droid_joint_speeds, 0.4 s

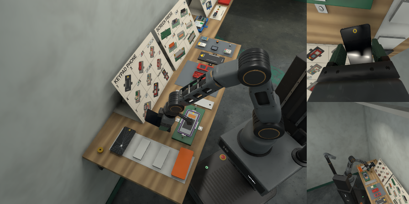R joints 43 20 122 -7 23 4, 370 -298 91, 17 -22 -96, 65 76 -6, 69. Torso joints 513. Base. Camera 701 209 1035, -29 -54 -79, -86 50 -2

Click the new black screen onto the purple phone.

[0.20, -0.03, 0.10, -0.62, 0.33, -1.44, 0.33, 0.000, 0.000, 0.000, 0.000]
